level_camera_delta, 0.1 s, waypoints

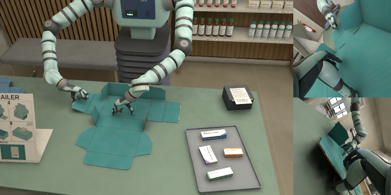R -372 948 1039, 31 87 -38, 90 -39 -17, 26, tips 13 13 91, 13 66 91, 5 37 62. L -159 956 954, -2 100 -9, 100 2 -1, 59, tips 12 11 102, 13 -85 105, 5 -37 62. Base. Camera 967, -3 67 75, 100 4 0

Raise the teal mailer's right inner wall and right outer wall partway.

R503492498500500501499t500500500i500500500m500500500 L501514500500500499486t505494502i501511502m500500500 B500500500
